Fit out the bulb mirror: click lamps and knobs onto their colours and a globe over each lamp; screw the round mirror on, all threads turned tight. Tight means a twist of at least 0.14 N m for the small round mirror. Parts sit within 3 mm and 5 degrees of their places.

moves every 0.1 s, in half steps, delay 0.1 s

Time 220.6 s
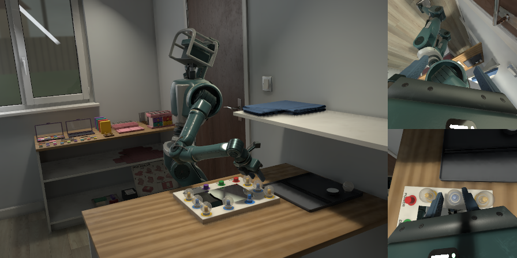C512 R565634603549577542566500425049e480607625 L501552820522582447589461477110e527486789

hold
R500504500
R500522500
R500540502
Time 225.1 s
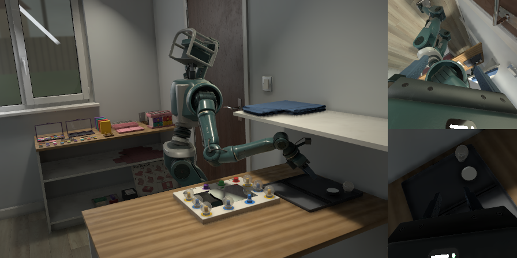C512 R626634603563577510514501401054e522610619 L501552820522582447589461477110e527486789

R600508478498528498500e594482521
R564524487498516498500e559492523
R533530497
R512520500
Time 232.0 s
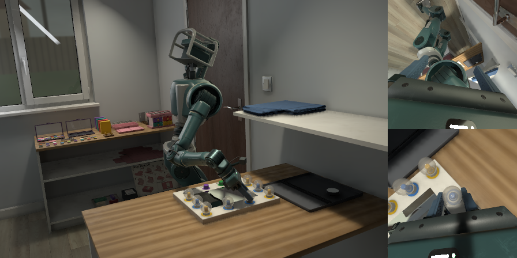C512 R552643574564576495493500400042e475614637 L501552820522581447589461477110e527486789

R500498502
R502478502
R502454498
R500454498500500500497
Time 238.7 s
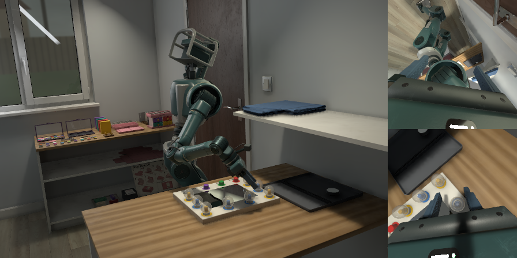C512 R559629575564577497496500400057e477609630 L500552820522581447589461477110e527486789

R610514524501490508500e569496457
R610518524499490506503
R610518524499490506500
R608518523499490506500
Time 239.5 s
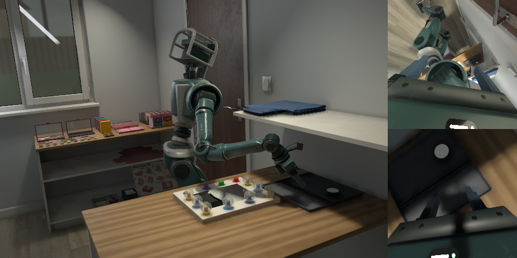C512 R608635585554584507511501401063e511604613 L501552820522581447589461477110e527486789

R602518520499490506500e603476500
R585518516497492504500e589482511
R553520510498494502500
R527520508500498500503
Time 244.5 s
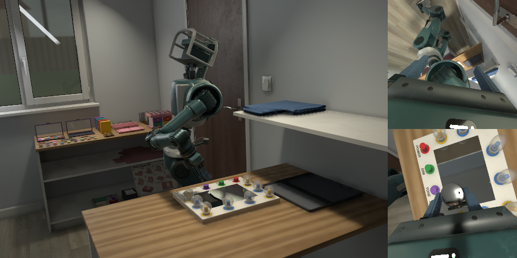C512 R505628598546586520540500408051e450597652 L501552820522582447589461477110e527486789

R382502504500494500500e475472533
R394516507500494500500e482480530
R408532511e490490525
R444542510500498502500
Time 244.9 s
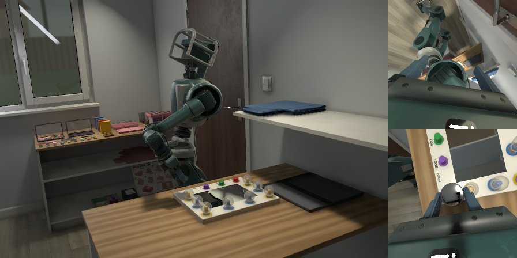C512 R480630599545586522544500410051e444591660 L501552820522582447589461477110e527486789

R482544510
R501530506
hold
hold
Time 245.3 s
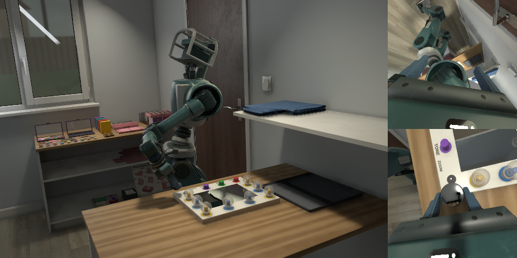C512 R476638601545587522544500410051e445593663 L501552819522582447589461477110e527486789

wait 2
R514502504
R527504512
R538504517
R544506520
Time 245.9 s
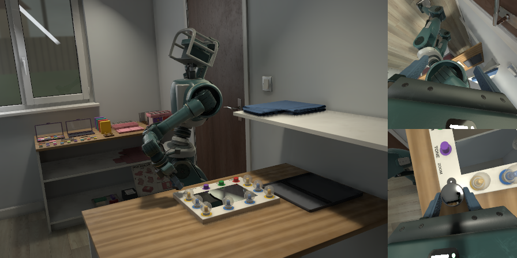C512 R479638602545587522544500410051e445593664 L501552819522582447589461477110e527486789

R534512517
R521516511
R510514503
R502510500
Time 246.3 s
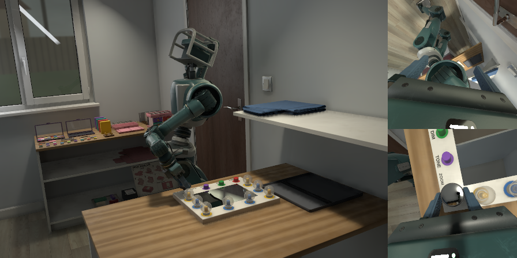C512 R486640606544587522544500410051e446596667 L501552820522582447589461477110e527486789

R500508500
R500508500e506510501
R500510500
R500510500
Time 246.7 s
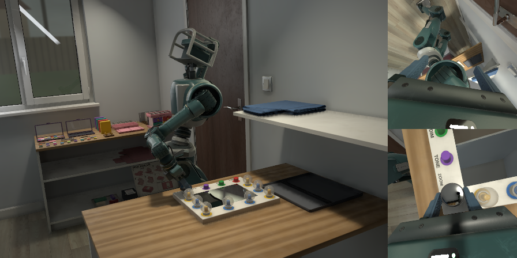C512 R486642606545587522544500410051e447597667 L501552820522582447589461477110e527486789

R500508500
hold
hold
R502502500500500500511
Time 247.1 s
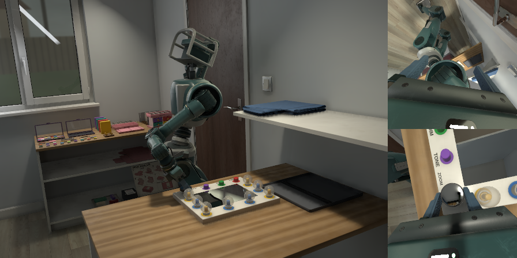C512 R486644606545587522544500410051e447598667 L501552820522581447589461477110e527486789

R500500498500500502500
R500500498494500513500
R498502500486500526500
R498504500483500532500
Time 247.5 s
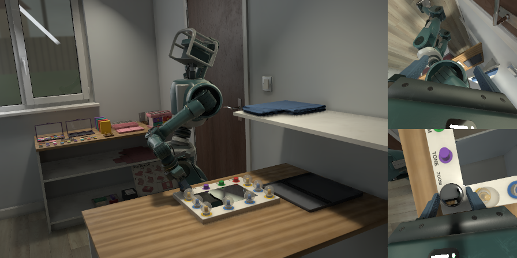C512 R486644606538590519544500410062e447597667 L501552819522582447589461477110e527486789

R498502498483500534500
R498502498483498536500e501502504
R496502499483498534500e513522506
R498502500486500528500
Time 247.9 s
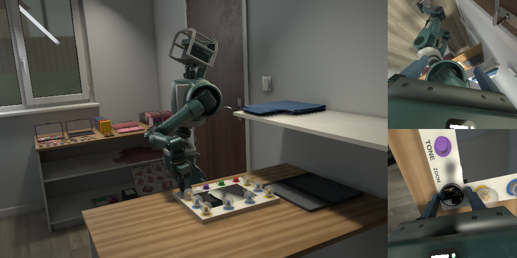C512 R486644605513599507545500411062e446596669 L501552820522582447589461477110e527486789

R498500500489502521500
R498498498494500511500
R500500500
hold
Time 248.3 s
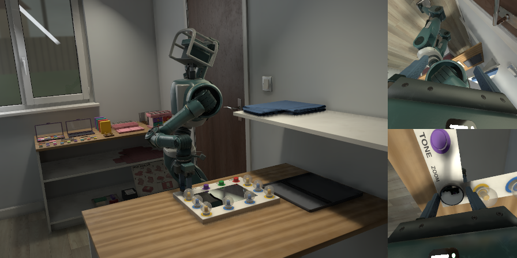C512 R485645605500600500544500410062e447598669 L501552820522582447589461477110e527486789

hold
hold
R500500502500484500500e500498502
R500502502500466500500
R500502502500450500500e498496502
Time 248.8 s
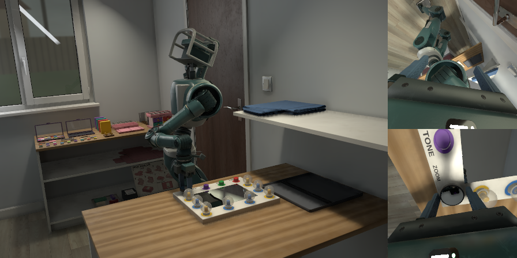C512 R485645605500600500552500415062e447598669 L501552820522582447589461477110e527486789

R500500500502436500500e500502500
R500500500502430500500e496494497
R500500500500428500500e498498500
R500500500500428500500e500500502
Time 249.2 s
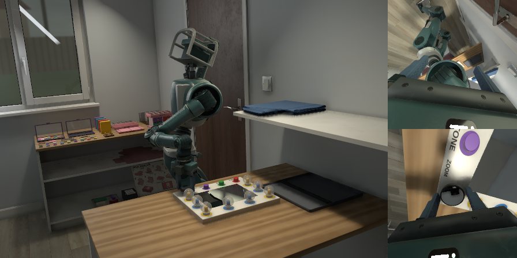C512 R485645606500600500586500449062e446596669 L501552819522582447589461477110e527486789

R500500500500434500500e504506503
R500500500500460500500
R500500500500486500500e504506501
hold
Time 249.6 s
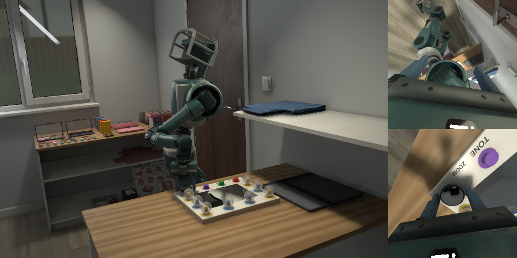C512 R485645606500600500599500486062e447597670 L501552819522581447589461477110e527486789

R500500500500500500488
hold
hold
hold
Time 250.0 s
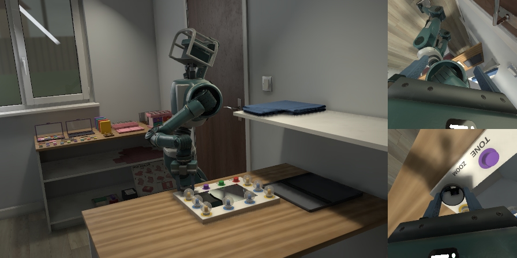C512 R485645606500600500599500486052e447598670 L501552820522582447589461477110e527486789

R500500500500508500500
R500500500500544500500
R500500500500582500500e523534507
R500500500500598500500
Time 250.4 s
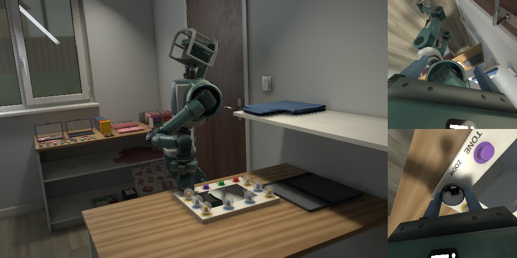C512 R485645606500600500593500464052e448599670 L501552819522582447589461477110e527486789

R500500500500602500500
R500500500498602500500e514516504
R500500500498602500500e502502502
R500500500498602500500e496494499
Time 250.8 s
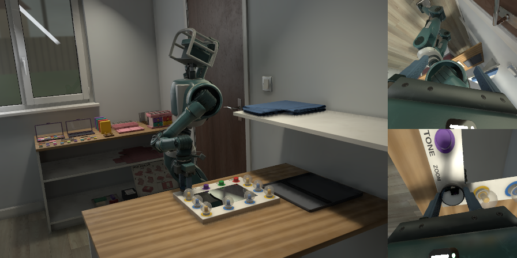C512 R485645606500600500541500409052e453606671 L501552819522582447589461477110e527486789

R500500500498600500500e496494501
R500500500498602500500e498498502
R500500500498600500500e500502502
R500500500498602500500e502504502
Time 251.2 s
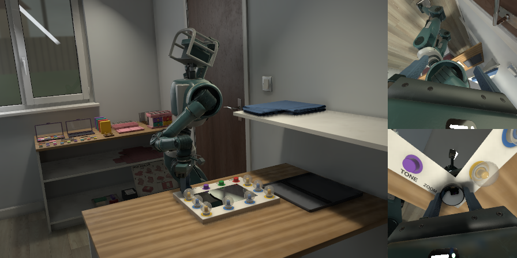C512 R485645606500600501465501406052e452605671 L501552819522581447589461477110e527486789

R500500500498602500500e503504505
R500500500498602500500e501502504
R500500500498600502500e498496502
R500500500498602502500e496494501
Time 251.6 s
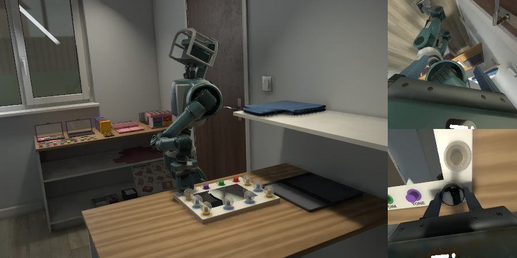C512 R485645606500600501410501457052e453606671 L501552820522582447589461477110e527486789

R500500500498602500500e498498502
R500500500500600500500e500502500
R500500500500602500500e498498498
R500500500500602500500e502502500
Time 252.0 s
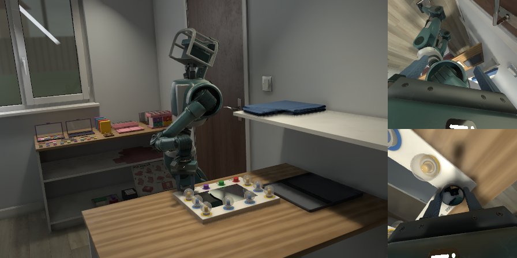C512 R485645606500600500406500533052e452605671 L501552819522581447589461477110e527486789

R500500500500602500500e504506501
R500500500498602500500e500500500
R500500500498602500500e496496499
R500500500500600500500e500498500
